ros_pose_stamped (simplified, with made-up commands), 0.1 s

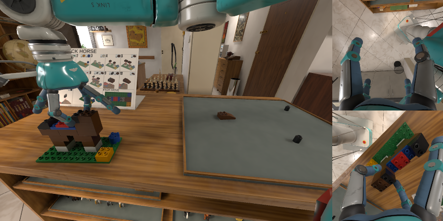R 484 -23 946, 0 -1 -100, 80 -59 0, 41, tips 0 -27 123, 98 0 107, 0 28 123, -98 0 107. L 306 326 1308, -1 0 -100, 0 -100 0, 126, tips 0 73 123, 73 0 123, 0 -73 123, -73 0 123. Base. Head -35 28. Camera 151 -53 1094, 72 -51 -46, -58 -82 0
right_pose: {position: {x: 0.4842, y: -0.0231, z: 0.9464}, orientation: {x: 0.893, y: 0.450, z: -0.001, w: 0.003}}
right_gripper: {position: 0.0412}
right_thumb: {thumb_x: 0.0000, thumb_y: -0.0267, thumb_z: 0.1230}
right_index: {index_x: 0.0977, index_y: 0.0000, index_z: 0.1070}
right_middle: {middle_x: 0.0000, middle_y: 0.0279, middle_z: 0.1231}
right_ring: {ring_x: -0.0977, ring_y: 0.0000, ring_z: 0.1069}
left_pose: {position: {x: 0.3057, y: 0.3261, z: 1.3076}, orientation: {x: 1.000, y: 0.000, z: -0.003, w: 0.002}}
left_gripper: {position: 0.1261}
left_thumb: {thumb_x: 0.0000, thumb_y: 0.0727, thumb_z: 0.1231}
left_index: {index_x: 0.0728, index_y: 0.0000, index_z: 0.1231}
left_middle: {middle_x: 0.0000, middle_y: -0.0728, middle_z: 0.1231}
left_ring: {ring_x: -0.0728, ring_y: 0.0000, ring_z: 0.1231}
base: {forward: 0.0000, left: 0.0000, turn_left: 0.000}
head: {pan: -0.615, tilt: 0.480}

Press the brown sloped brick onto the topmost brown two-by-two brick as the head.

right_pose: {position: {x: 0.4842, y: -0.0229, z: 0.9465}, orientation: {x: 0.893, y: 0.450, z: -0.001, w: 0.003}}
right_gripper: {position: 0.0434}
right_thumb: {thumb_x: 0.0000, thumb_y: -0.0278, thumb_z: 0.1229}
right_index: {index_x: 0.0961, index_y: 0.0000, index_z: 0.1086}
right_middle: {middle_x: 0.0000, middle_y: 0.0280, middle_z: 0.1231}
right_ring: {ring_x: -0.0961, ring_y: 0.0000, ring_z: 0.1086}
left_pose: {position: {x: 0.3056, y: 0.3261, z: 1.3075}, orientation: {x: 1.000, y: 0.000, z: -0.003, w: 0.002}}
base: {forward: 0.0001, left: 0.0000, turn_left: 0.000}
head: {pan: -0.614, tilt: 0.481}
